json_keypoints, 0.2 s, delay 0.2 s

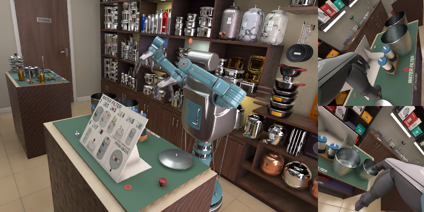R 442 -239 366, 0 0 -100, 100 0 0, 96, tips 15 -12 123, 21 106 124, 4 106 125. L 500 181 281, 0 1 -100, -93 37 0, 37, tips 16 -10 118, 16 -79 110, 6 -44 74. Base. Camera 1017 1136 632, -43 -84 -34, -90 44 7
{"right": {"points": [442.3, -238.7, 485.8, 384.2, -238.7, 365.8, 500.2, -238.7, 365.7], "thumb": [15.0, -12.0, 123.1], "index": [21.2, 105.6, 124.3], "middle": [4.0, 106.3, 125.3]}, "left": {"points": [499.7, 180.5, 400.9, 473.5, 191.8, 281.0, 526.2, 171.1, 280.9], "thumb": [15.7, -9.5, 117.6], "index": [16.0, -78.7, 110.1], "middle": [6.2, -43.6, 74.5]}, "base": [0.0, 0.0, 0.000]}

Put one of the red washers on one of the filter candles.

{"right": {"points": [441.9, -239.0, 485.8, 383.9, -238.9, 365.9, 499.9, -238.9, 365.8]}, "left": {"points": [505.6, 122.1, 306.7, 489.0, 138.8, 186.8, 522.7, 106.1, 186.7], "thumb": [15.8, -17.0, 108.6], "index": [17.0, -74.7, 107.1], "middle": [6.3, -43.6, 74.3]}}
